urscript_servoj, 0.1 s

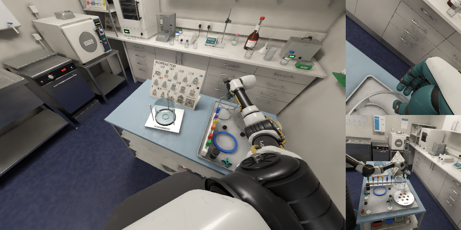R joints 23 51 64 33 -60 28, 471 -676 128, 5 5 -100, 72 -69 0, 15, tips 15 32 124, 21 62 125, 4 62 125, -13 63 122, -28 65 109. Torso joints 449. Base. Head -25 50. Camera 61 -39 688, 58 -27 -77, -42 -91 0
servoj([0.4068, 0.8902, 1.1108, 0.5794, -1.0513, 0.4823])
rq_move(215)
set_thumb([0.015, 0.032, 0.124])
set_index([0.021, 0.062, 0.125])
set_middle([0.004, 0.062, 0.125])
set_ring([-0.013, 0.063, 0.122])
set_little([-0.028, 0.065, 0.109])
set_torso([0.449])
set_base([0.000, 0.000, 0.0000])
set_head([-0.4368, 0.8714])

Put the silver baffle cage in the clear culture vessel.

rq_move(237)
set_thumb([0.015, 0.036, 0.124])
set_index([0.021, 0.057, 0.125])
set_middle([0.004, 0.057, 0.125])
set_ring([-0.013, 0.058, 0.122])
set_little([-0.028, 0.060, 0.109])
set_head([-0.4347, 0.8715])
